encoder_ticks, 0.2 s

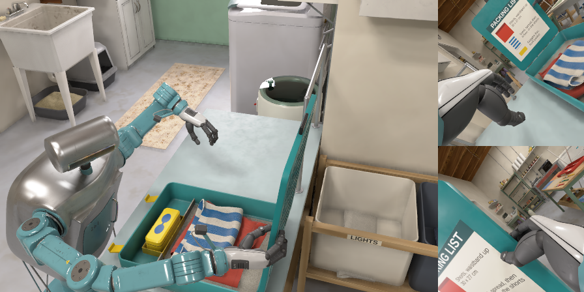R joints 122 28 -70 42 121 -29 53, 858 -178 1132, 35 94 4, 94 -34 -5, 19, tips 15 30 124, 21 64 125, 4 64 125. L joints 141 77 -68 131 87 -87 45, 498 289 1022, 31 0 -95, -94 18 -30, 50, tips 15 -15 124, 21 -79 126, 4 -79 126. Torso joints 70. Base. Camera 989 -888 1893, -28 77 -57, 95 32 -4
3435,2362,1247,2524,3425,1718,2656,19,15,30,124,21,64,125,4,64,125,3657,2919,1277,3537,3041,1061,2558,50,15,-15,124,21,-79,126,4,-79,126,70,0,0,2048

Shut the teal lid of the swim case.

3436,2379,1240,2556,3416,1727,2664,19,15,30,124,21,64,125,4,64,125,3658,2919,1277,3537,3041,1061,2558,50,15,-15,124,21,-79,126,4,-79,126,70,0,0,2048
